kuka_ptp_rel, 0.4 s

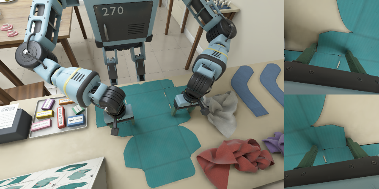R joints 79 22 -81 78 67 -78 55, 515 -96 16, 0 9 -100, 1 -100 -9, 80. L joints 73 34 -72 84 65 -81 48, 511 190 17, 0 -8 -100, 2 -100 8, 80. Torso joints 469. Base. Camera 805 -91 627, -57 16 -80, 23 97 2

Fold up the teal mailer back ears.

R: PTP_REL {A1 0.30, A2 -0.06, A3 1.06, A4 0.91, A5 0.73, A6 -0.37, A7 0.51}
L: PTP_REL {A1 0.19, A2 0.09, A3 0.93, A4 1.21, A5 0.87, A6 -0.23, A7 0.23}
